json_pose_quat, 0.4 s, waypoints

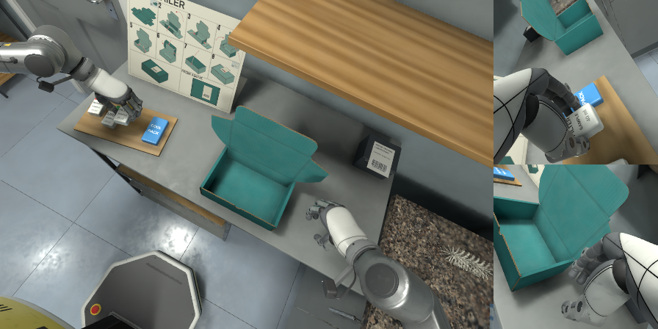R 535 -397 165, 7 5 -100, 82 57 9, 34, tips 14 25 134, 25 76 135, 7 76 135, -12 76 131. L 600 253 84, 0 0 -100, -25 97 0, 34, tips 14 -25 134, 25 -75 135, 7 -75 135, -11 -75 131. Base. Camera 346 -222 738, 40 8 -91, 45 -89 12
{"right": {"position": [0.535, -0.397, 0.165], "rotation": [0.019, 0.461, 0.886, 0.039], "gripper": 0.034, "thumb": [0.014, 0.025, 0.134], "index": [0.025, 0.076, 0.135], "middle": [0.007, 0.076, 0.135], "ring": [-0.012, 0.076, 0.131]}, "left": {"position": [0.600, 0.253, 0.084], "rotation": [0.000, 0.125, -0.992, 0.000], "gripper": 0.034, "thumb": [0.014, -0.025, 0.134], "index": [0.025, -0.075, 0.135], "middle": [0.007, -0.075, 0.135], "ring": [-0.011, -0.075, 0.131]}, "base": [0.000, 0.000, 0.000]}

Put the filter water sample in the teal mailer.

{"right": {"position": [0.534, -0.397, 0.165], "rotation": [0.020, 0.461, 0.886, 0.039]}, "left": {"position": [0.594, 0.217, 0.139], "gripper": 0.020, "thumb": [0.016, -0.053, 0.126], "index": [0.024, -0.061, 0.131], "middle": [0.006, -0.066, 0.132], "ring": [-0.011, -0.071, 0.130]}}
